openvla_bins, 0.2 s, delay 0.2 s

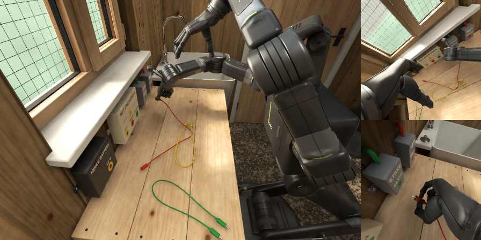R -125 -113 1039, -43 77 47, 19 -43 88, 3, tips 19 34 107, 21 58 108, 6 45 63, -10 43 56, -22 42 51. L 51 -231 645, 1 78 62, 99 6 -9, 96, tips 15 12 123, 21 -106 124, 4 -106 125, -13 -107 122, -28 -104 102. Base. Camera 641, -1 -79 -62

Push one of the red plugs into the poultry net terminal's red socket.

128 128 128 128 128 128 0 128 128 128 128 128 128 128 128 128 128 128 128 128 128 128 128 128 128 128 128 128 255 128 128 128 128 128 128 128 128 128 128 128 128 128 128 128 128 128 128
